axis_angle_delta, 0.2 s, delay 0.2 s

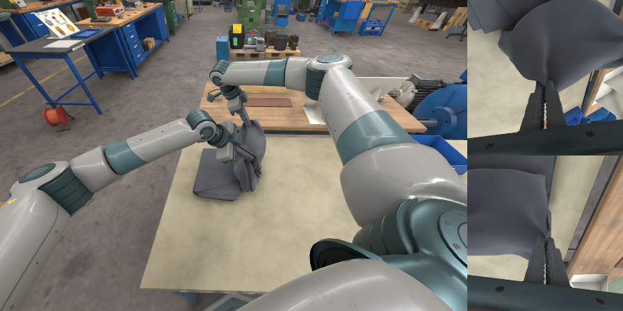R 694 -427 218, -10 -42 -90, 85 -50 14, 4. L 519 -324 216, -2 -65 -76, 80 -46 38, 5. Base. Head -29 46. Camera 128 -42 715, 61 -33 -72, -48 -88 0

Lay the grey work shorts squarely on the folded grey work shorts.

right position: 3.6 6.2 -4.7; rotation: 0.34 -0.93 0.12 2.1; gripper: 0.0
left position: 3.5 6.3 -4.7; rotation: 0.94 -0.03 0.34 1.8; gripper: 0.7
